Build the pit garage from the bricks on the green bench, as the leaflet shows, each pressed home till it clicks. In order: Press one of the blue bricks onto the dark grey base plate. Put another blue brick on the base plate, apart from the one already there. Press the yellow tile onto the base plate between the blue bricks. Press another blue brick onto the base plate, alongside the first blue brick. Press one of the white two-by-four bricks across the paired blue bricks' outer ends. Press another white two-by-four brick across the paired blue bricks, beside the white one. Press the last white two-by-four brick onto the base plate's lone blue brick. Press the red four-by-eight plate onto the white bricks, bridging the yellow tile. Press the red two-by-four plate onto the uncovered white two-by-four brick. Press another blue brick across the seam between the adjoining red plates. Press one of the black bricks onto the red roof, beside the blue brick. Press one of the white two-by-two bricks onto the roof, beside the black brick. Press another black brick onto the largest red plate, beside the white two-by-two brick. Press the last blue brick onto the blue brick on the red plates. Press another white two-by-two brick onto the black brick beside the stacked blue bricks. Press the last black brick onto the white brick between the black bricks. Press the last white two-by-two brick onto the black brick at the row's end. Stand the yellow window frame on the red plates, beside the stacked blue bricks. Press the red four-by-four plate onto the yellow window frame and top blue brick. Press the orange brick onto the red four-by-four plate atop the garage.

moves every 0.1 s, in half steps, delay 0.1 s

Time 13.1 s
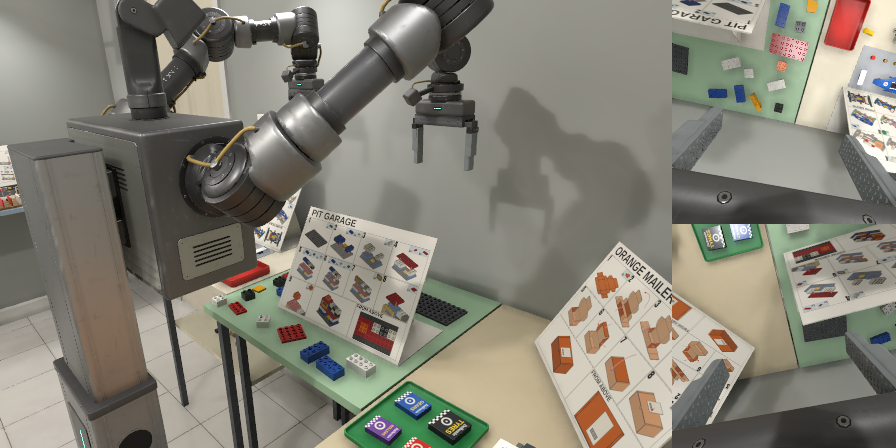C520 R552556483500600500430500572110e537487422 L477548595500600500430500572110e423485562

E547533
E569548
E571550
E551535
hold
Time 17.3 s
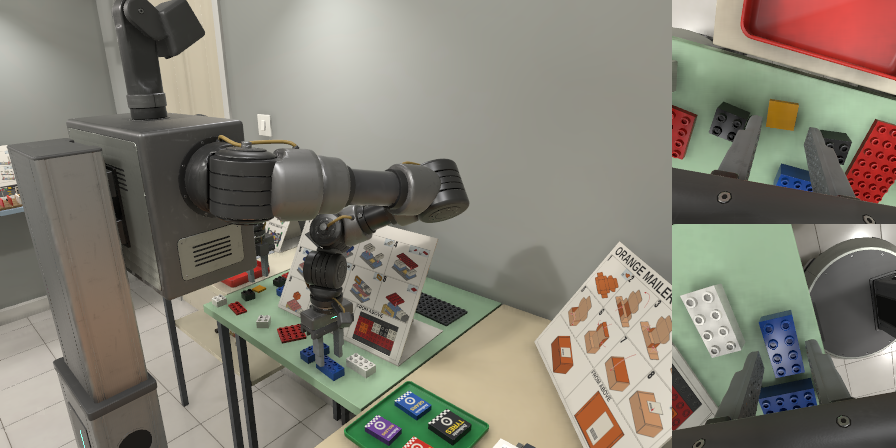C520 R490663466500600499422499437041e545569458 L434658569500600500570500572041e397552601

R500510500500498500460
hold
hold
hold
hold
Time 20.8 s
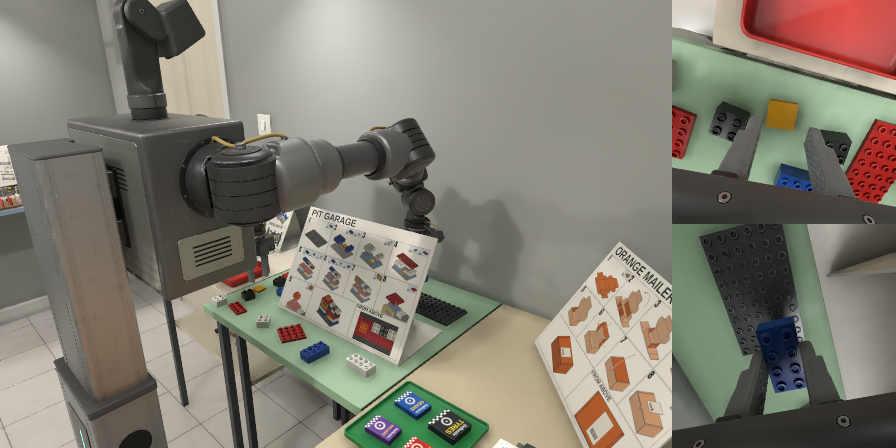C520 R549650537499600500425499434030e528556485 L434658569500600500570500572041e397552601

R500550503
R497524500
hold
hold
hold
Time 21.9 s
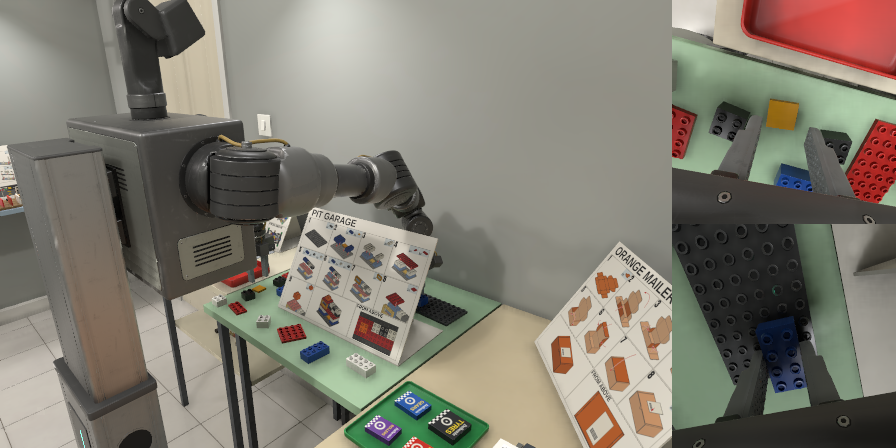C520 R549663537500600500425500434030e524565487 L434658569500600500570500572041e397552601

R500512500
hold
hold
R500512500499500499511
hold
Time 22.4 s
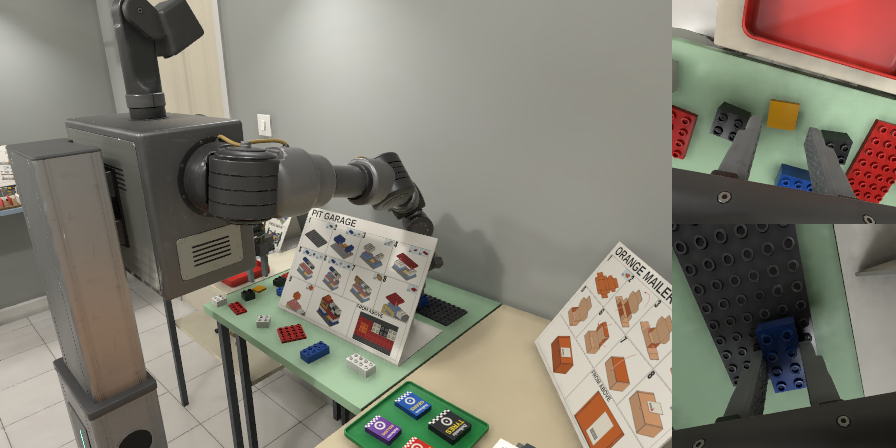C520 R549663537500600500425500434030e523565487 L434658569500600500570500572041e397552601

hold
hold
R500498500
R499476499
R499456499
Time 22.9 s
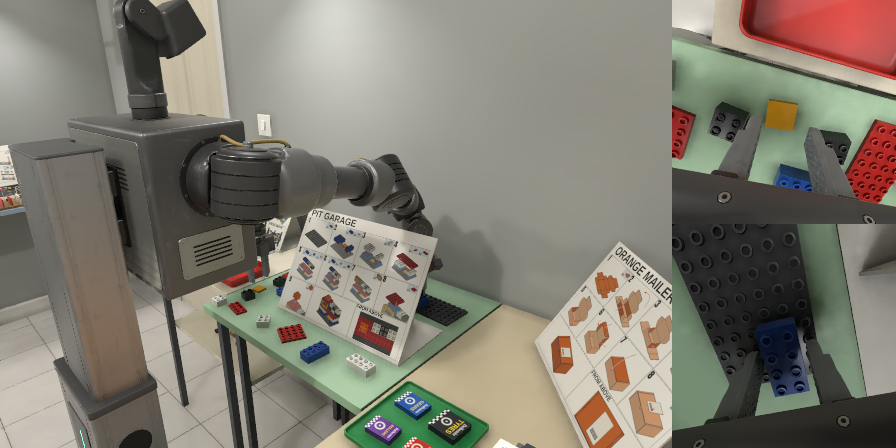C520 R549663537500600500425500434041e524564487 L434658569500600500570500572041e397552601

R501464499
R501486499
R500498500
hold
R500498500501500501470
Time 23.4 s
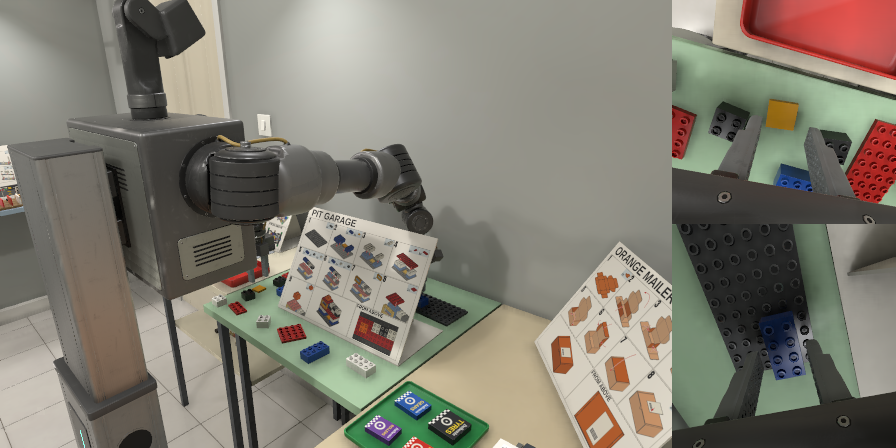C520 R549658537500600500425500434041e526560486 L434658569500600500570500572041e397552601

hold
R500500500
hold
hold
hold
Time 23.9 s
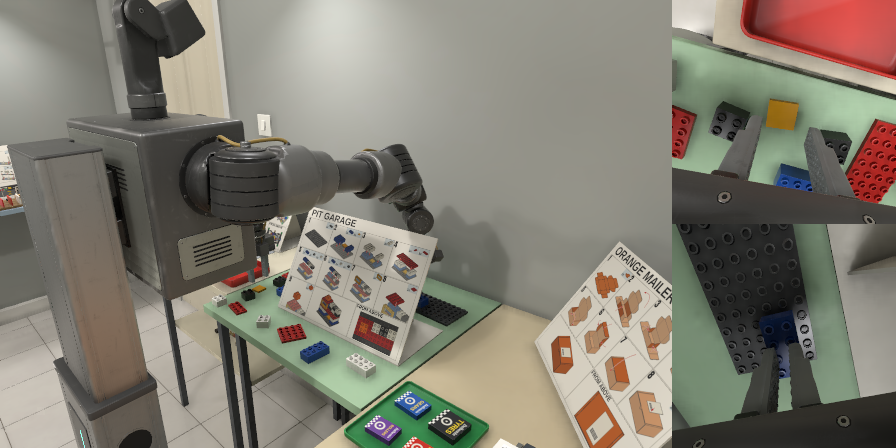C520 R549658537500600500425500434011e526560486 L434658569500600500570500572041e397552601

hold
R500506497
R500514500
R500522500
R500526500
R500528500
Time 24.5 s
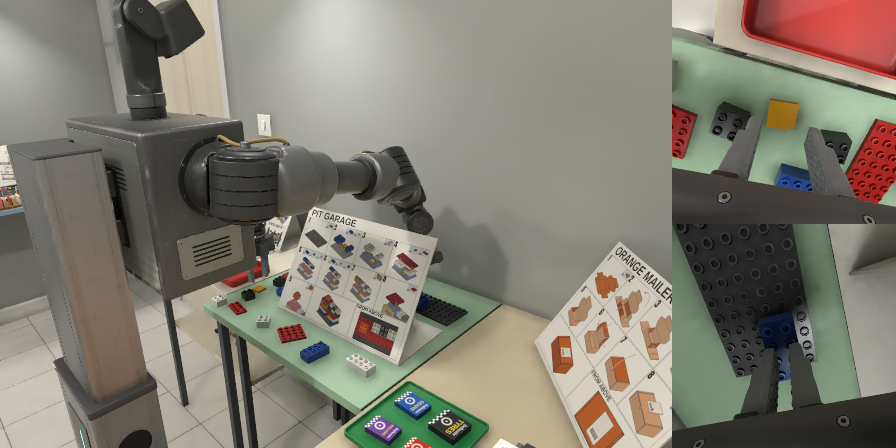C520 R549659537500600500425500434012e525562486 L434658569500600500570500572041e397552601

R500524500
R500512500
R500504500
R500502500
hold
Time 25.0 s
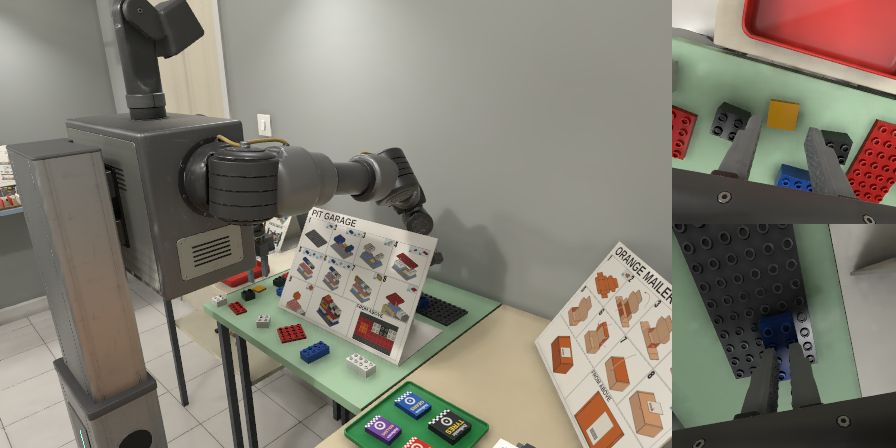C520 R549660537500600500425500434011e525562486 L434658569500600500570500572041e397552601

R499500499
hold
hold
R501472499
R500440500500500500540
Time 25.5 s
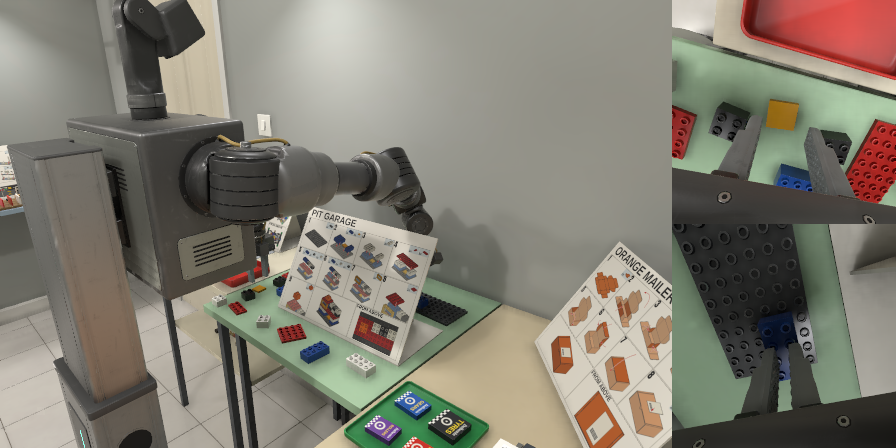C520 R549659537500600500425500434011e527560485 L434658569500600500570500572041e397552601

R501406501500500500540
R499388499500500500540
R499376499500500500540
R499374499499500501537
R496370496
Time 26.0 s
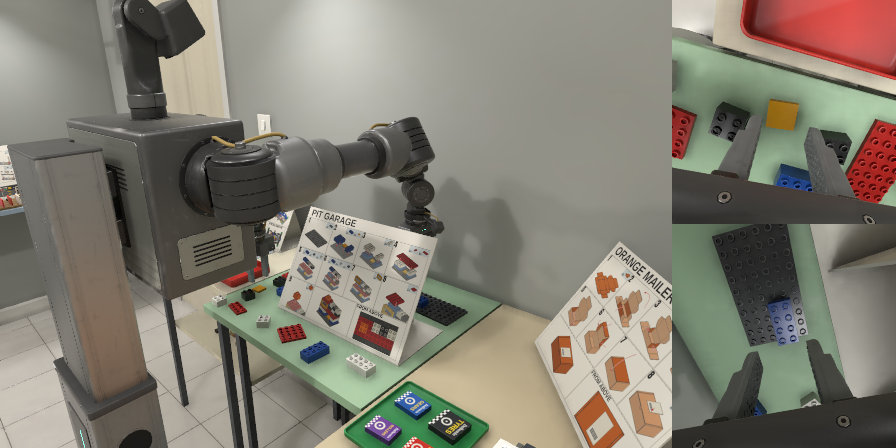C520 R549632537500600501425501434057e533539480 L434658569500600500570500572041e397552601

R489370492
R478374482e499396469
R467380471e495386462
R448390456e496390449
R431406445e500404439
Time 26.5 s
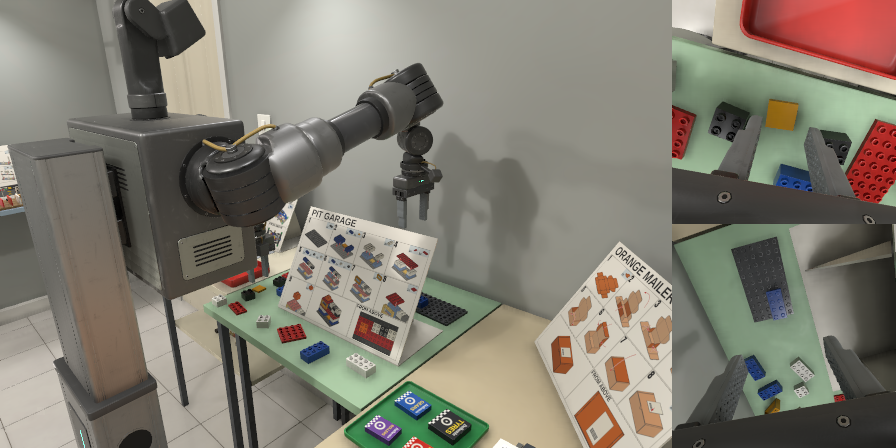C520 R544599533500600500425501434073e533513471 L434658569500600500570500572041e397552601

R417432431499502501500e509428433
R408458422e516452435
R404490418
R402514420
R405538422
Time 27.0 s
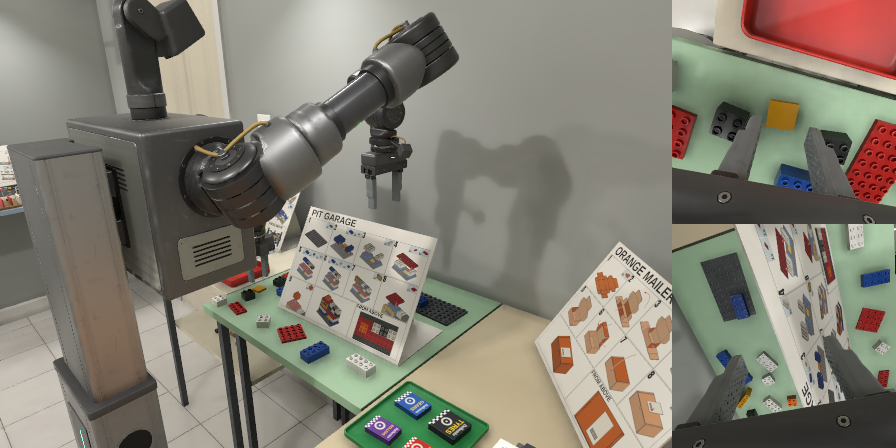C520 R520587514501600501424501435073e537502455 L434658569500600500570500572041e397552601

R410556427499502501500e514522497
R414570431e509530514
R418580435
R424590441
R431598445
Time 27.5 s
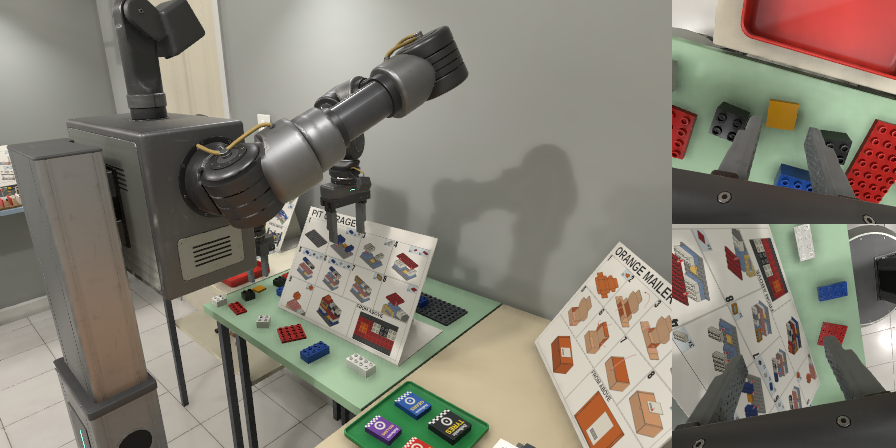C520 R498604495501600500424501435073e540512460 L434658569500600500570500572041e397552601

R443604453
R448612458e484598568
R457616464
R464618471
R474614478
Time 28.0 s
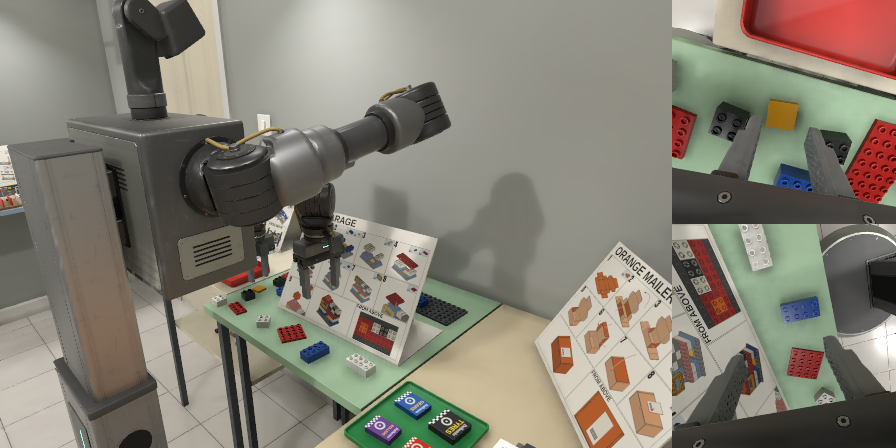C520 R484634484500600500424500435073e536539476 L434658569500600500570500572041e397552601

R483610483
R493592490e498604490
R496570496
R499538499
hold
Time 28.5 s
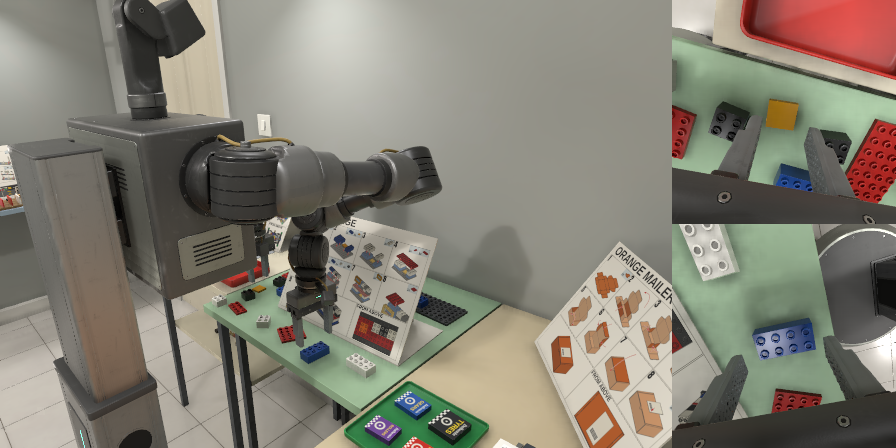C520 R481658481500600500424500435073e535563476 L434658569500600500570500572041e397552601

R500498500500502500500
R500498500
R501504499
R501522499
R500540500
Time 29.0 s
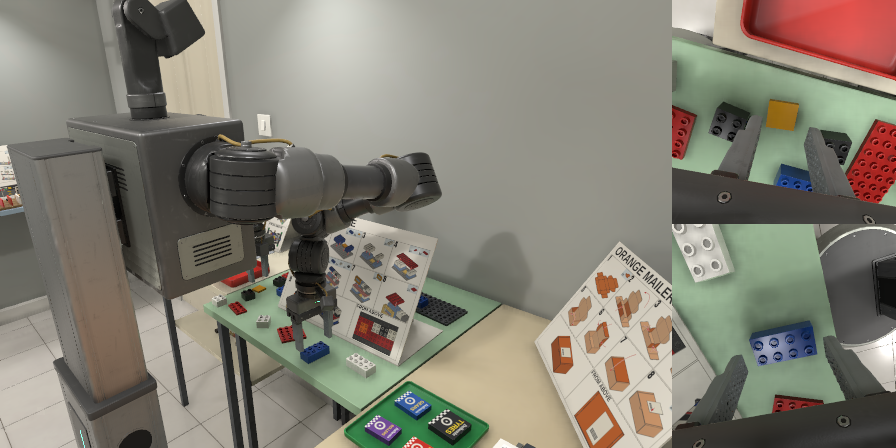C520 R481659481500600500423500436073e535565475 L434658569500600500570500572041e397552601

R500534500
R499516501501500499460
R499504501501500499460
R500500500500500500460
R500498500500500500460
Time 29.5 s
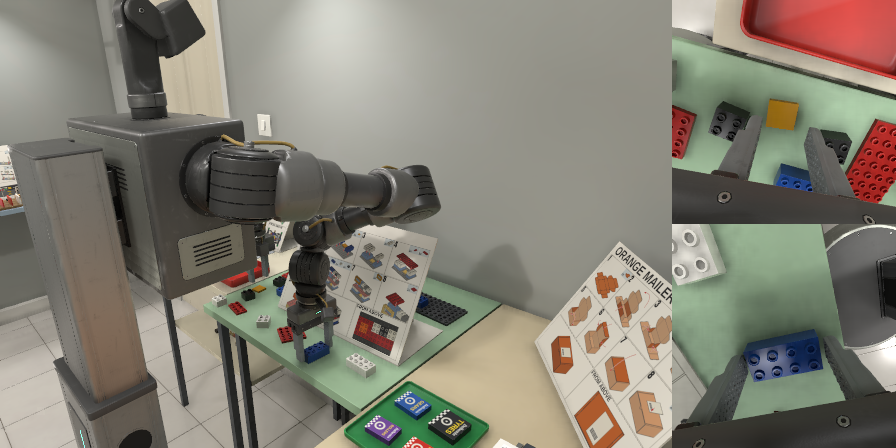C520 R481665481500600500423500436064e535569474 L434658569500600500570500572041e397552601

R500500500500500500490
R500500500500500500490
R500494500500500500490
R500470500
R503442500
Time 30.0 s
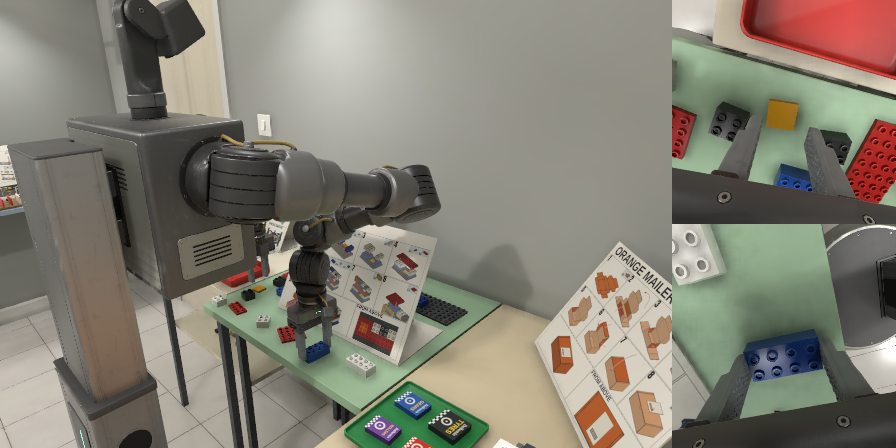C520 R481664481500600500423500436062e535567475 L434658569500600500570500572041e397552601

R506412503
R511392505e511392508
R520380508e515372493 Le500500500
R527380509e519368474
R534378514
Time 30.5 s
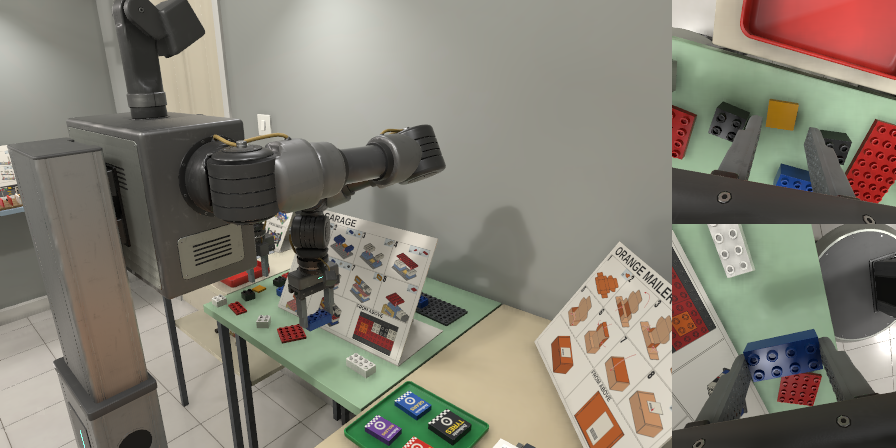C520 R484638483500600500423501436062e538539474 L434658569500600500570500572041e397552601

R543382516
R551386522
R558388526
R567392528
R574400530e507430421
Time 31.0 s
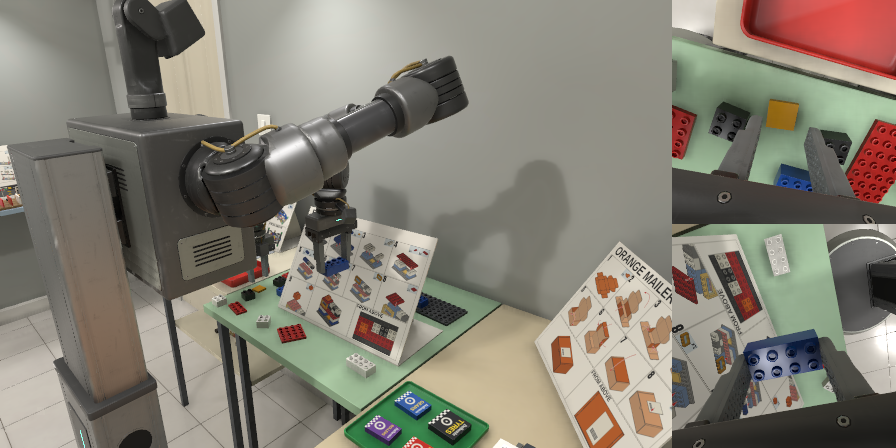C520 R497607488500600500423500436062e543512454 L434658569500600500570500572041e397552601

R583410535e497436434
R590418539500498500500e486434445
R598432542e487452465
R607446545e488470483
R613468547e485478505
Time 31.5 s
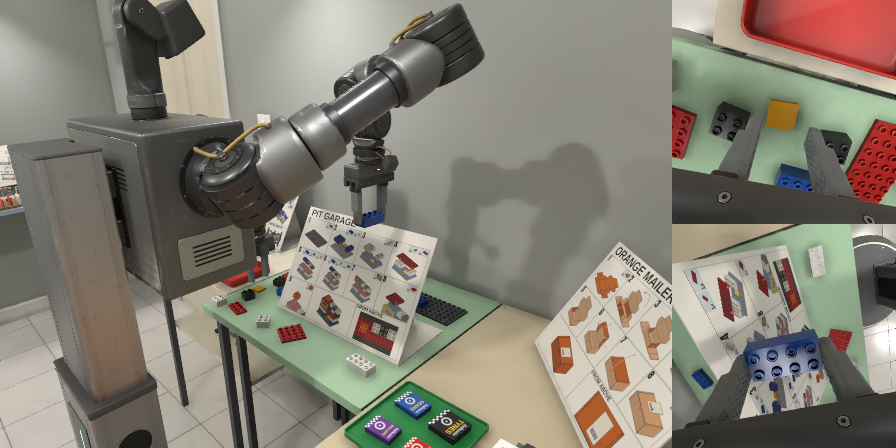C520 R520585498500600500424500435062e541498442 L434658569500600500570500572041e397552601

R617492549e486492523
R614518549e496518538
R607546545e509546548
R597572541501498499500
R586592535
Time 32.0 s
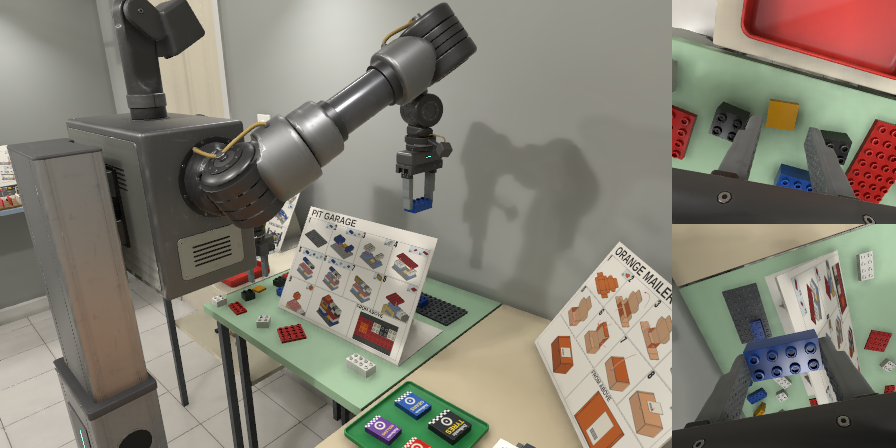C520 R550588510499600500424499435062e541504452 L434658569500600500570500572041e397552601

R570606528
R556616523500500497500e515594542
R543622519e513602538
R534628514e509604534
R526630511e505610530
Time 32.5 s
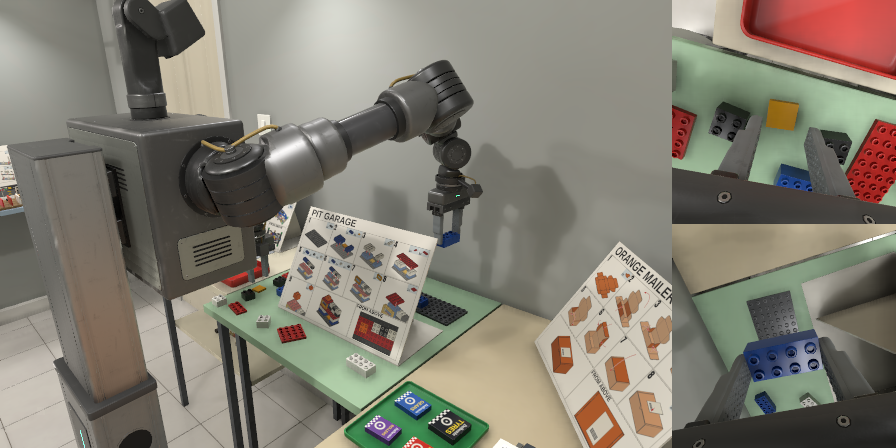C520 R566617517499600500425499434062e544529463 L434658569500600500570500572041e397552601

R520632508
R513632507
R507628504
R501608501e479594522
R500582500
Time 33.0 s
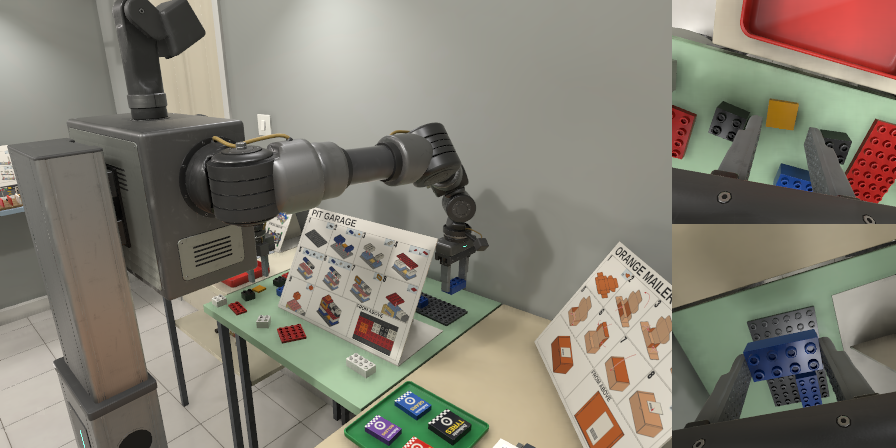C520 R571650519500600500425499434062e540556471 L434658569500600500570500572041e397552601

R497554500
R497530500
R497512500
hold
hold
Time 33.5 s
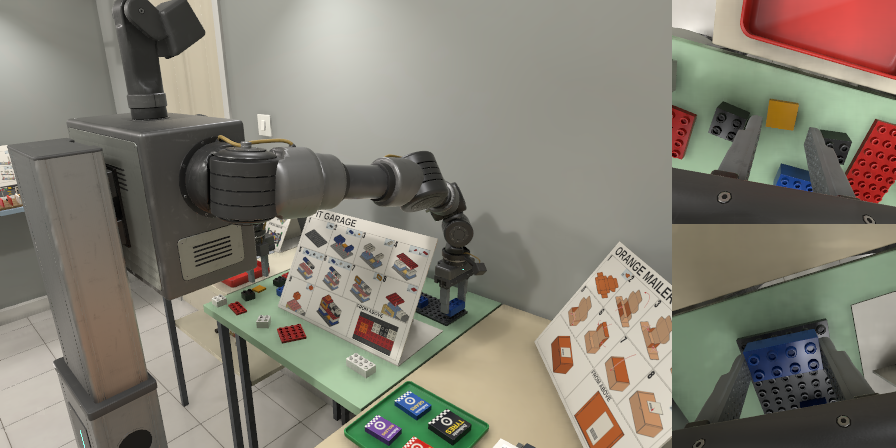C520 R571660519500600500425500434062e537562473 L434658569500600500570500572041e397552601

hold
R500508500500498500500
R500514500500496500500
R500516500
R501512501
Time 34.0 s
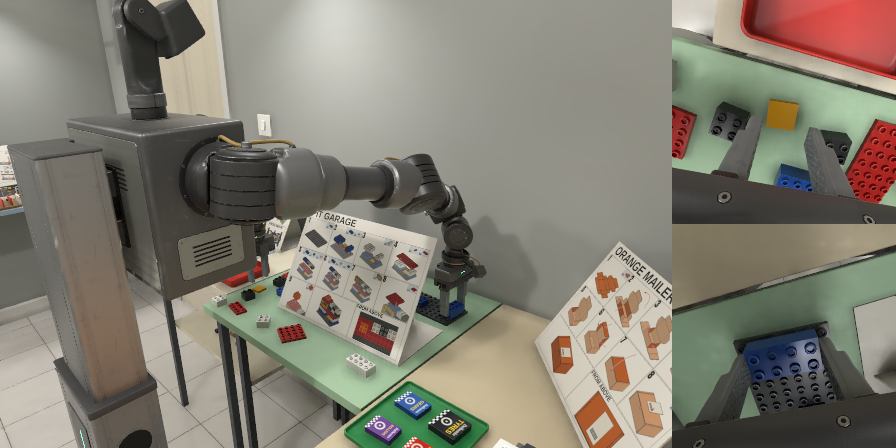C520 R571662519500600500426500433062e536564474 L434658569500600500570500572041e397552601

R500510500
R500510500
hold
hold
hold
R500512500499500501511
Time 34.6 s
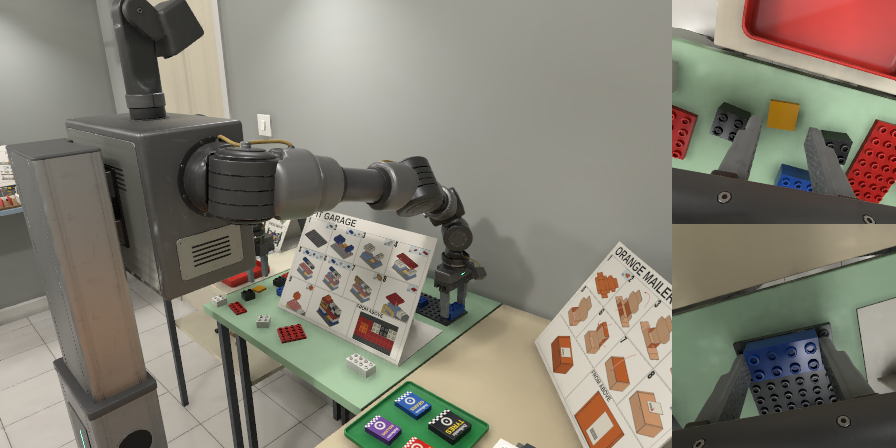C520 R571663519500600500426500433062e536565475 L434658569500600500570500572041e397552601

hold
R500510500
hold
R499484499
R499464499
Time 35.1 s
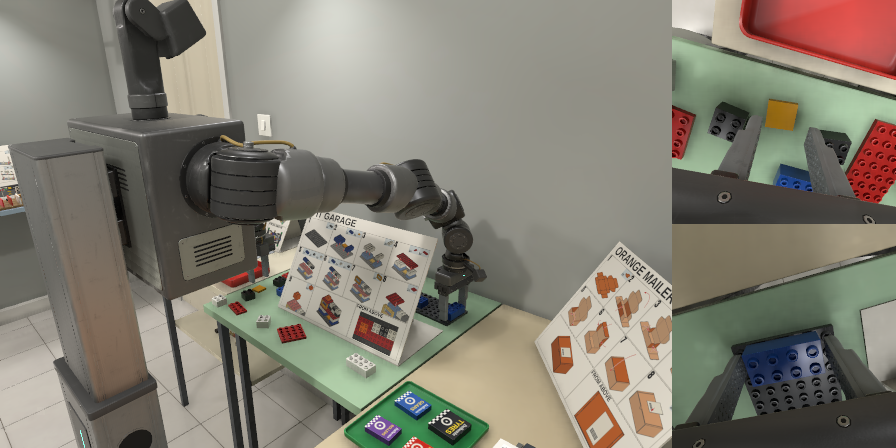C520 R571664519500600499426499433073e535566475 L434658569500600500570500572041e397552601

R501460499
R500478500
R500494500
hold
hold
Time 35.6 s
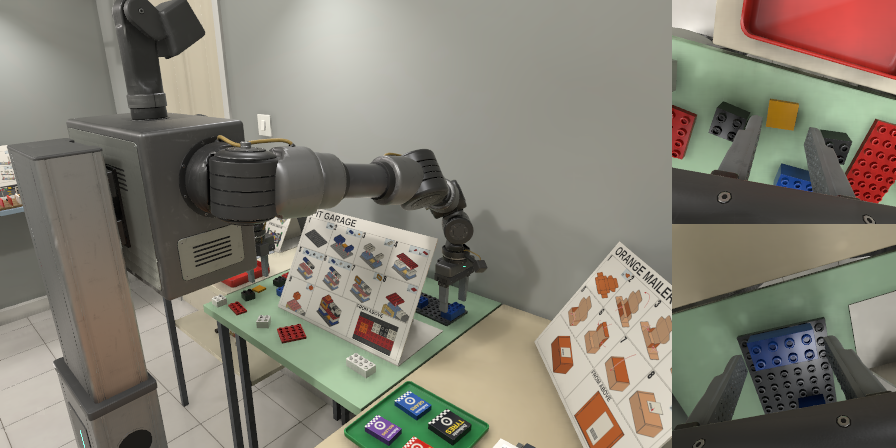C520 R571658519500600499426499433073e537561473 L434658569500600500570500572041e397552601

hold
R500498500501500499464
hold
hold
hold
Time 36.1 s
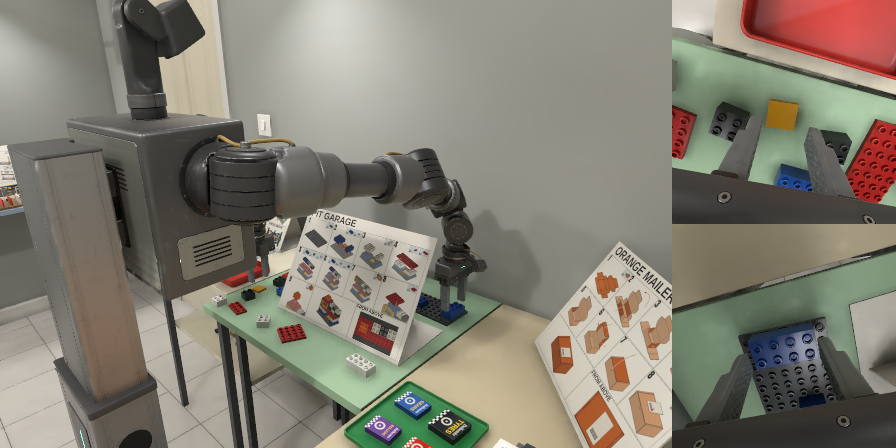C520 R571658519500600500426500433048e538561473 L434658569500600500570500572041e397552601

hold
hold
R500504500
R500510500
R499518499
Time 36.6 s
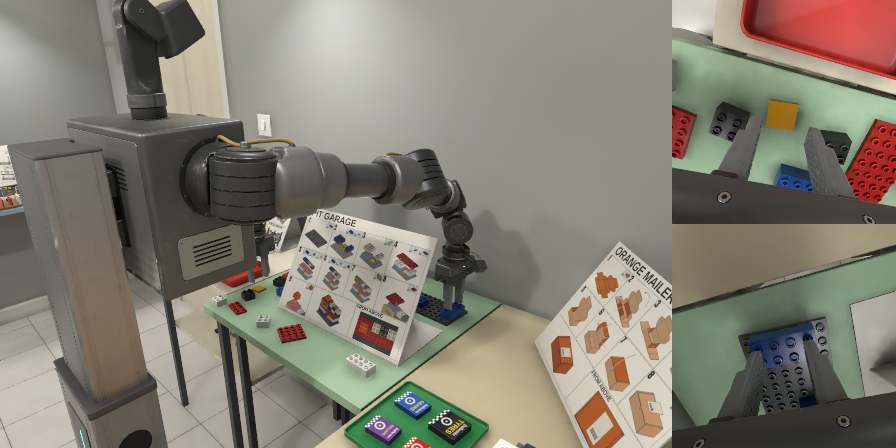C520 R571659519500600500426500433037e538562473 L434658569500600500570500572041e397552601

R499524499
R499528499
hold
R500522497
R499508499
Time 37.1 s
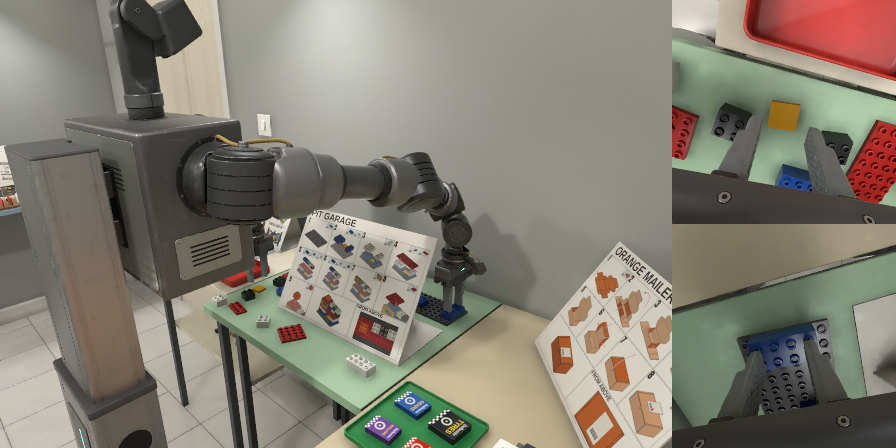C520 R571660519501600500426501433038e537563474 L434658569500600500570500572041e397553601

R499502499
hold
hold
hold
R497476500 L499512499500494500500
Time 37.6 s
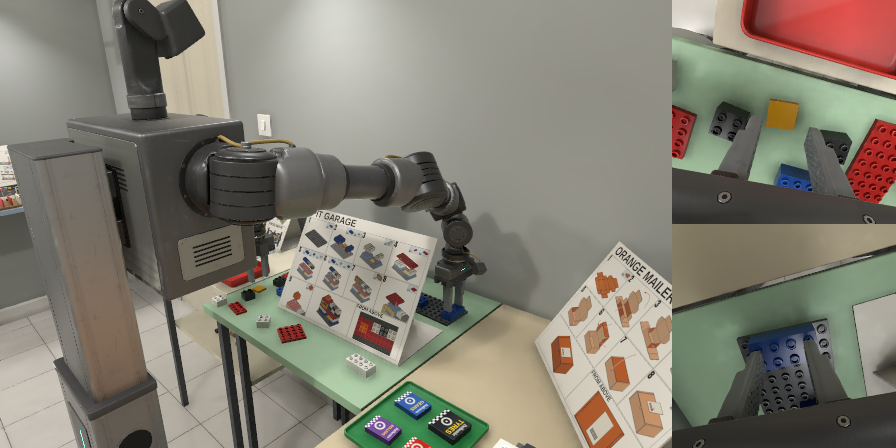C520 R571660519501600500426501433038e537562473 L434658569500600500570500572041e397552601

R493448502 L497524497500488500500
R485420507 L497536497500490500500
R470408510 L499540499
R456402516e512422487 L497530500
R449402521 L500514500
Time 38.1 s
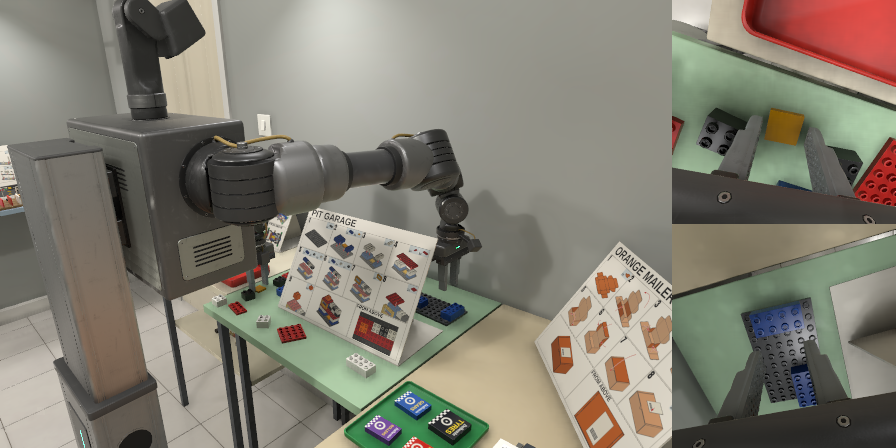C520 R565640521501600500426501433037e542546468 L434666569500600500565500576041e397559600

R441406524 L501504501
R435412527 L500502500500500500460
R427416530e480434514
R423420531e473430519
R423426531e468434522
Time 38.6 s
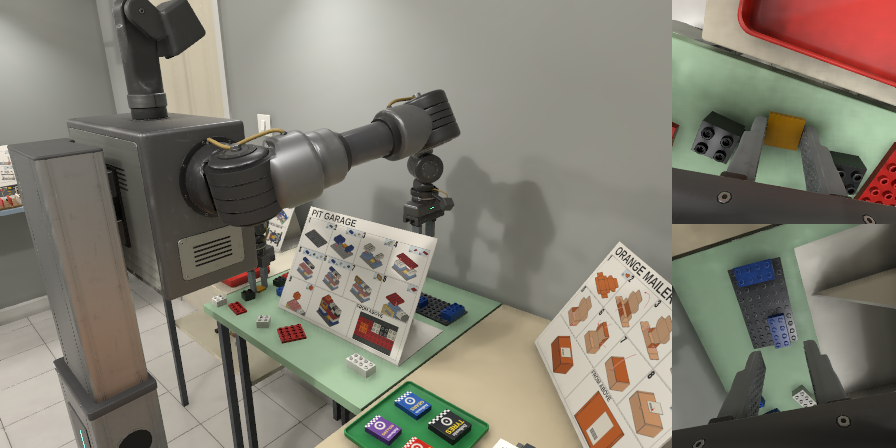C520 R547617528501600500426501433037e539528470 L434667569500600500565500576031e397560600

R427438530e465444525
R437462525e471464522
R452484518 L503496500500502500500
R473494510 L509472503500510500500
L517444508500522500500
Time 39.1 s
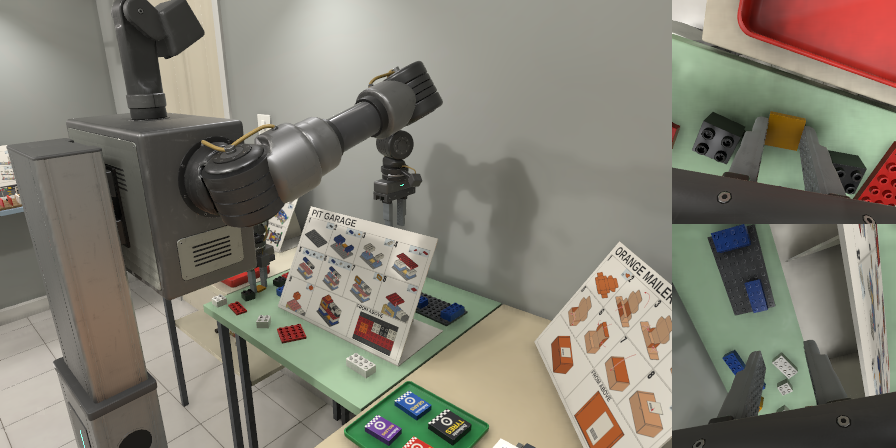C520 R533607534501600500426500433037e533520475 L434665569500600500567500574031e397558601

L539426518500540500500e518432501
L559420529500556500500
L577426538500566500500
L588438544500570500500
L577462538500560500500
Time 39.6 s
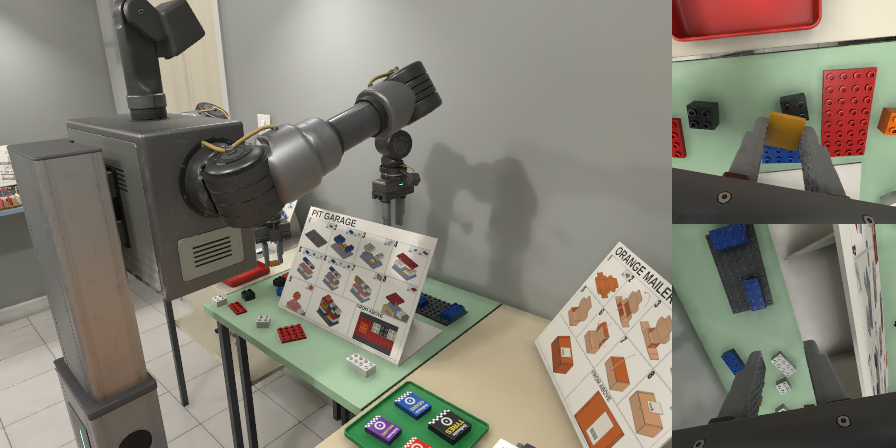C520 R533607534500600500426500433037e533520475 L451646577500600500595500531031e405541599

L560482530500546500500
L536498518501528499500
L514508508501514499500
L503508503
hold
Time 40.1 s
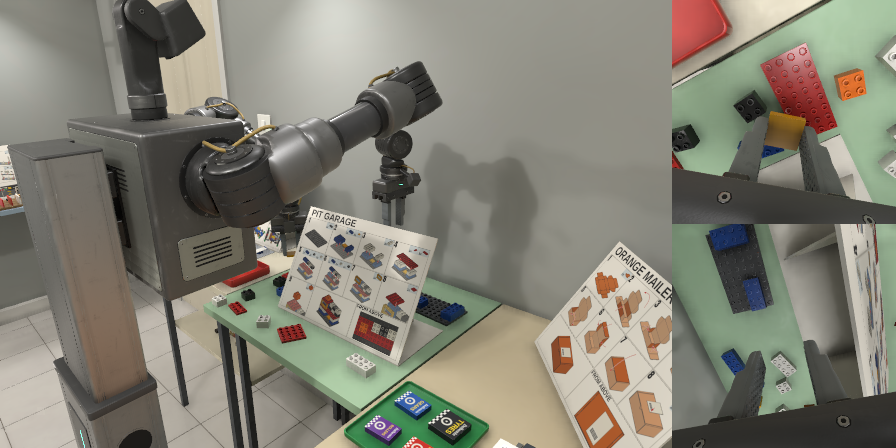C520 R533607534500600500426500433037e533520475 L460645582500600500600500507031e411540596

hold
hold
B504500500
B515500500
B530500499
B542500498
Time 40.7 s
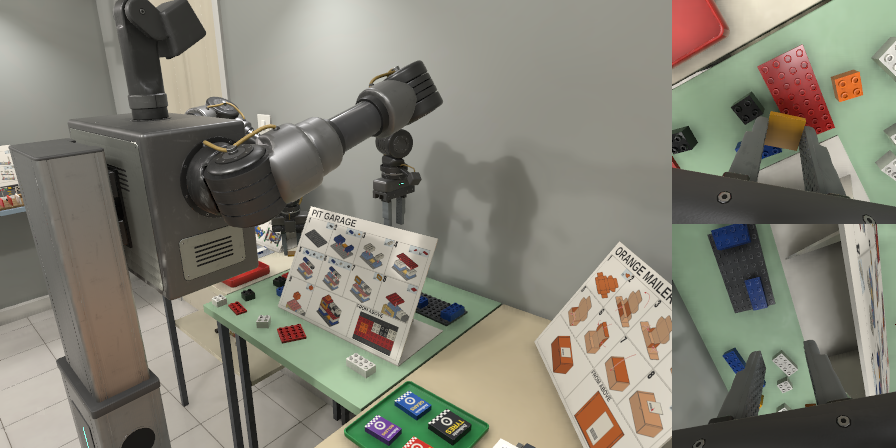C520 R535606536501600500426501433037e538520480 L462644584501600500600499508031e416540601

B549500497
B549500497
B544500497
B533500498
B517500499
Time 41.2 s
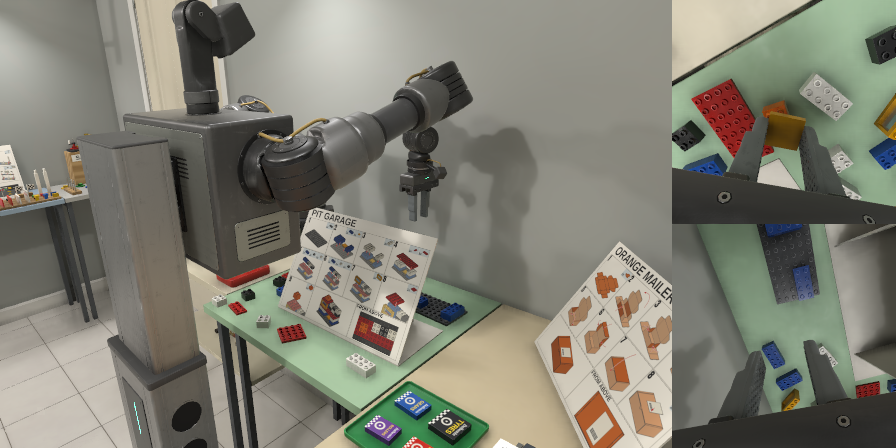C520 R555608554500600500425500434037e555520495 L482645602500600500600500507031e435540617

hold
B499500499
B499500497
R500500500 B500500495
B500500494
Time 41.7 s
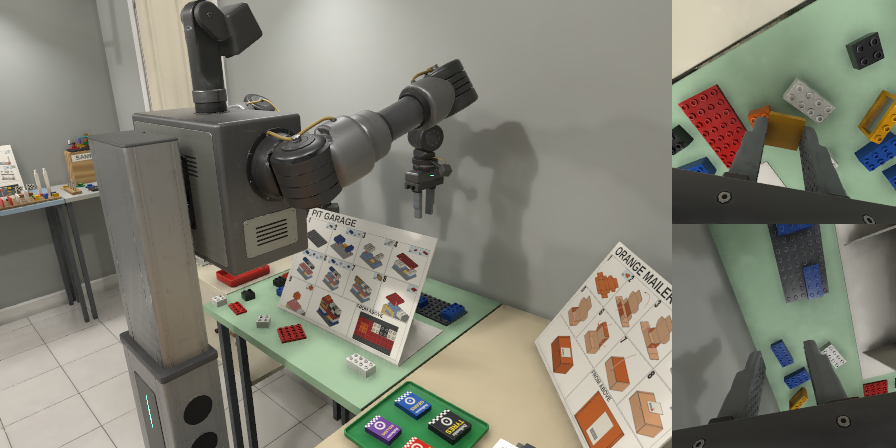C520 R556607554501600500425501434037e556520495 L484644602501600500600499506031e437540618

B500500492
B500500491
B500500489
B500500488
B500500487
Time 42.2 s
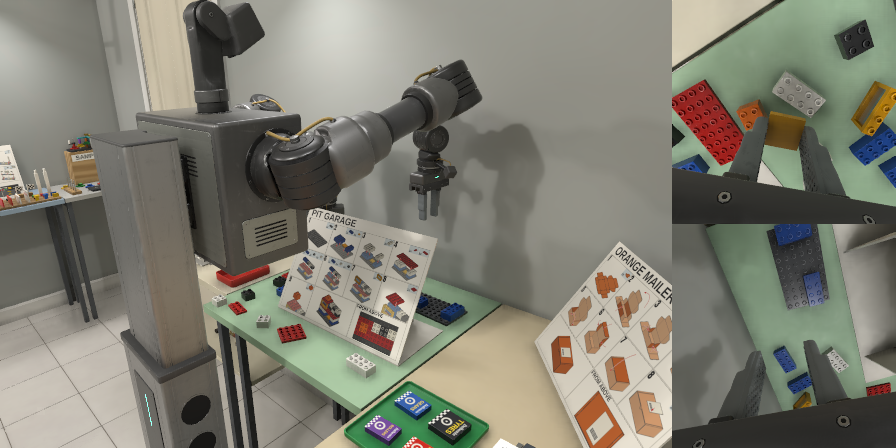C520 R560607549500600500422500437037e557520490 L489645601500600500600500503031e442540618

R502502501 B500500487
B500500486
B500500485
B500500483
B500500483
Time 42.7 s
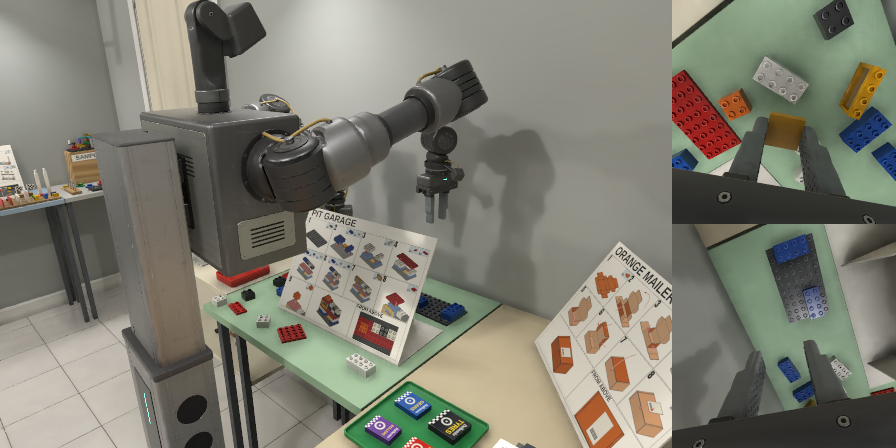C520 R564607542500600500419500441037e558520483 L496645597500600500600500497031e450540617

B500500483
B500500483
B500500483
B500500483
B500500483
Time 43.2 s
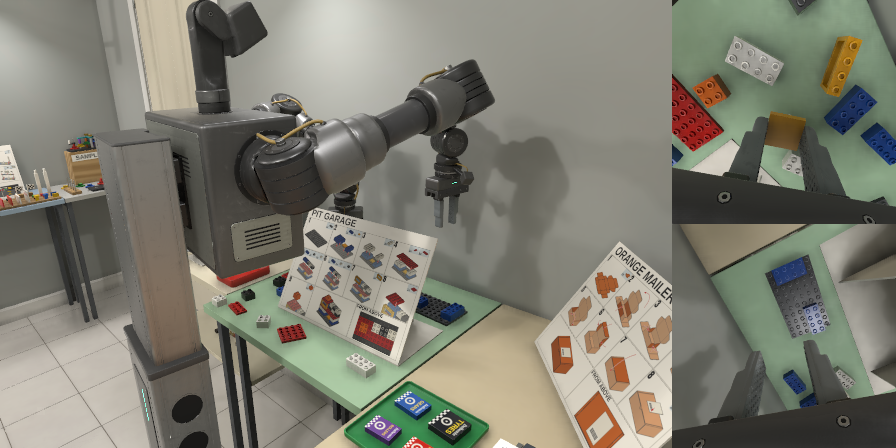C520 R568607533500600500415500447037e558520474 L504645592500600500600500491031e460540615

B500500482
B500500483
B500500484
B500500485
B500500485
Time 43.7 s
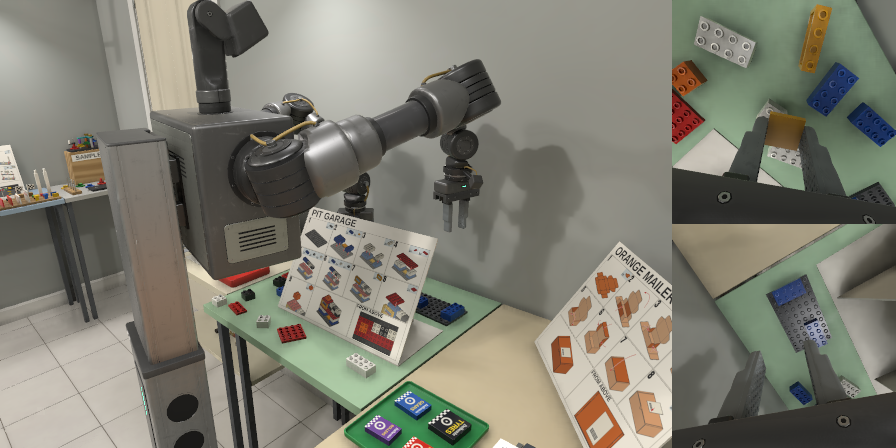C520 R572607524500600500412500452037e558520466 L512645587500600500599500484031e469540613

B500500486
B500500487
B500500489
B500500490
B500500491
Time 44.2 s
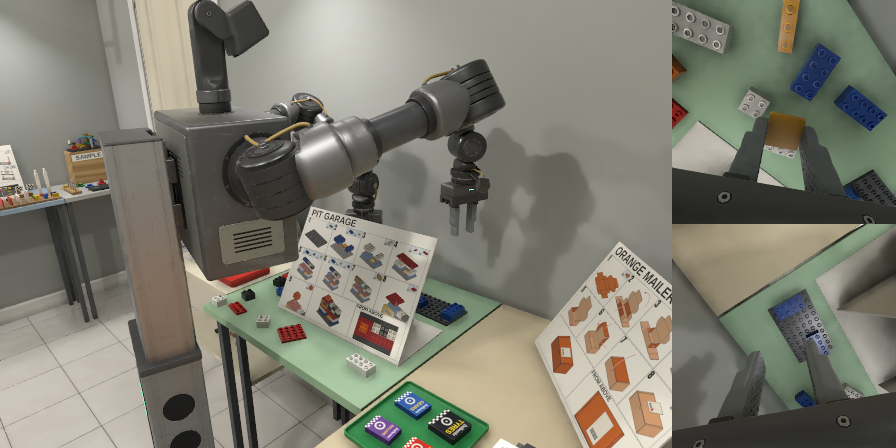C520 R574607517500600500410500457037e557520460 L517645583500600500598500479031e475540611

B500500493
B500500494
B500500495
hold
hold
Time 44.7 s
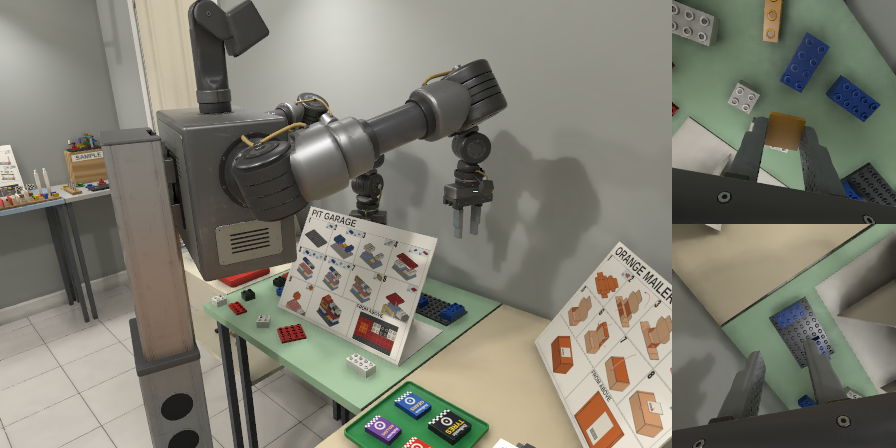C520 R575607513500600500409500459037e557520457 L520645581500600500597500477031e478540610

hold
hold
hold
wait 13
R490486479500498500504 L502470496500502500500
R479474456500494500500e507464450 L508444488500504500500
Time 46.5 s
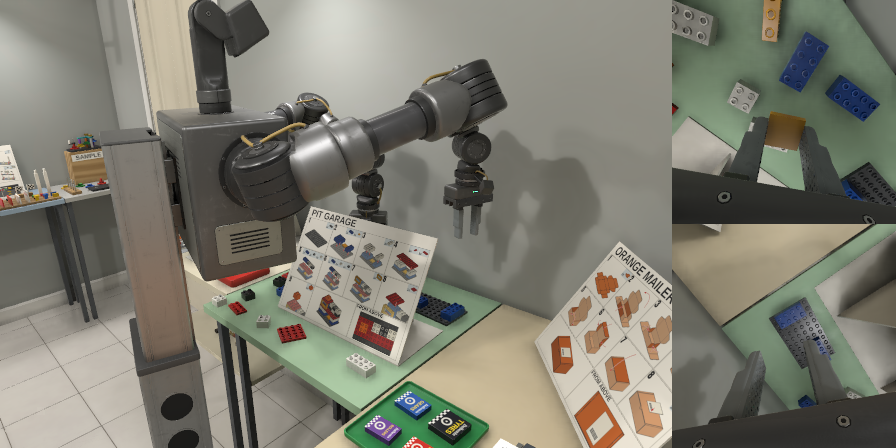C520 R575607513500600500409500459037e557519455 L520644581500600500597500477031e478539610

R466478425500490500500e511458423 L532440458500512500500
R453496401500490500500e517472403 L557456425502522501500
R448516388501488503500e520490392 L576474406502528501500
R448528388501486503500 L584492399500530500500
R439538394499486502500 L584510397500530500500
